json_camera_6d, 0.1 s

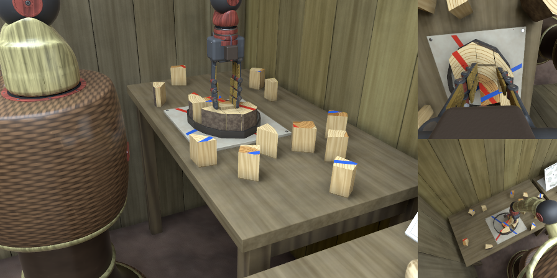R 46 -109 1106, 1 90 44, -94 16 -31, 43. Base. Camera 497, -1 -90 -44
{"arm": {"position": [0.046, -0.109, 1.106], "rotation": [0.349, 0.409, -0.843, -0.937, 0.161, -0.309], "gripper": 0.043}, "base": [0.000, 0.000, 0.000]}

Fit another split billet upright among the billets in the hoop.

{"arm": {"position": [0.046, -0.109, 1.106], "rotation": [0.348, 0.408, -0.844, -0.938, 0.160, -0.309], "gripper": 0.058}, "base": [0.000, 0.000, 0.000]}
